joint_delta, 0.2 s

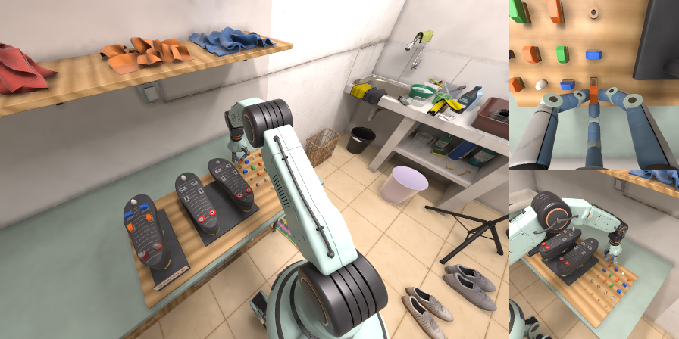R joints 14 51 66 3 56 -76, 604 -157 64, 0 0 -100, 50 87 1, 9, tips 0 -13 145, 10 6 145, -11 6 144. Torso joints 285. Base. Camera 35 163 714, 53 -40 -75, -60 -80 0

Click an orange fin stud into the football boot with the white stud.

R495458510498534506491t500517489i477486483m521488485 B500500500
